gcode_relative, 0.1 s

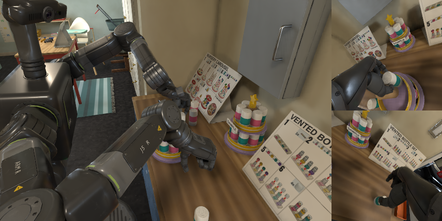R 464 -307 214, 0 1 -100, 100 -8 0, 35, tips 15 12 124, 15 80 125, 6 43 75, -10 41 66, -21 39 59. L 502 -19 203, 0 0 -100, -91 -42 0, 26, tips 15 -17 124, 14 -73 125, 7 -45 63, -10 -42 56, -22 -42 51. Base. Camera 277 -700 675, 20 82 -53, 97 -24 -2

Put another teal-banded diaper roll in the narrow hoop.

T1 G91 G1 X0.0 Y0.0 Z0.0 A0.0 B0.0 C0.0 S36.2
T2 G91 G1 X-0.6 Y-0.5 Z5.5 A0.0 B0.0 C0.0 S31.2
